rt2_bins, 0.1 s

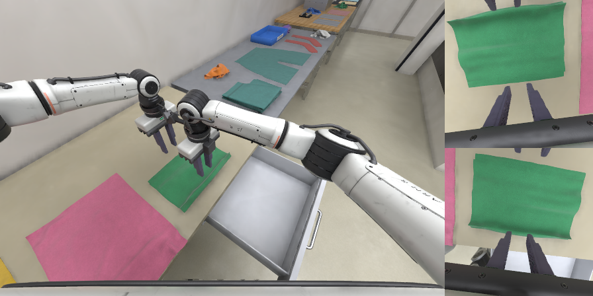R 461 63 887, 0 -1 -100, 81 -58 0, 34. L 560 208 890, 0 0 -100, -82 57 0, 36. Base. Head 0 50. Camera 147 0 1372, 64 0 -77, 0 -100 0

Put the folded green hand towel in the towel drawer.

0 128 128 128 128 128 128 187 128 128 128 128 128 128 184 128 128 128 128 128
